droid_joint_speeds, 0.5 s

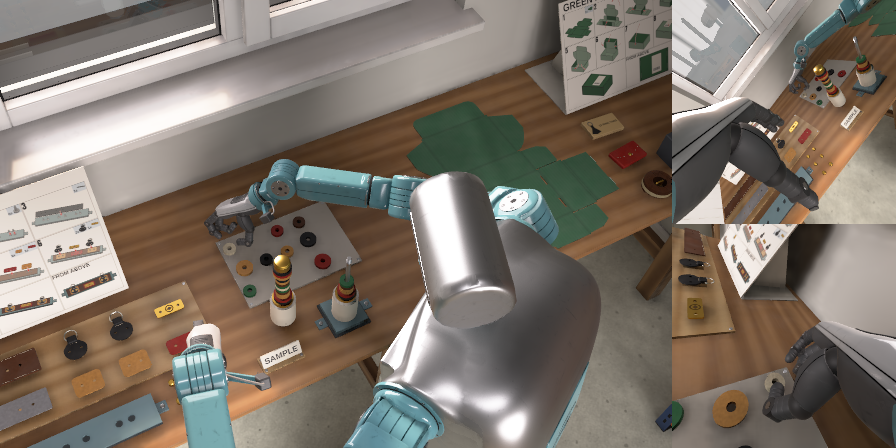R joints 59 16 -46 53 57 -49 11, 659 -107 38, -9 35 -93, 97 23 -1, 22, tips 17 21 107, 17 73 108, 6 44 74. L joints 9 107 20 129 117 -57 -1, 382 272 354, 0 1 -100, -71 70 0, 96, tips 15 12 123, 21 -106 124, 4 -106 125. Torso joints 280. Base. Camera -52 675 1558, 29 -51 -81, -84 -54 4

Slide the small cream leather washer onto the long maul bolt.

[-0.02, -0.11, 0.02, -0.27, 0.06, 0.16, -0.19, 0.77, 0.000, 0.000, 0.000, 0.000, 0.000, 0.000, 0.000, 0.000, 0.000, 0.00, 0.00, 0.00, 0.00, 0.00, 0.00, 0.00, 0.00, 0.000, 0.000, 0.000, 0.000, 0.000, 0.000, 0.000, 0.000, 0.000, 0.000, 0.000, 0.000, 0.000]
